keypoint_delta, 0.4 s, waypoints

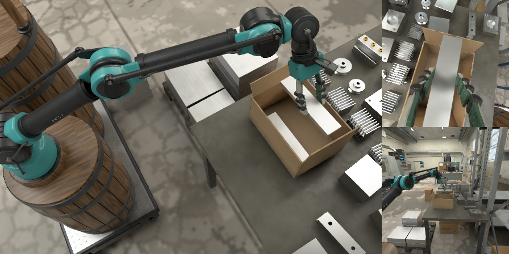R 272 914 524, 24 89 -38, -86 2 -51, 49. Camera 1156, -8 89 45, 100 9 0

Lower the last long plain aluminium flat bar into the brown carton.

R529640516489500494509500506
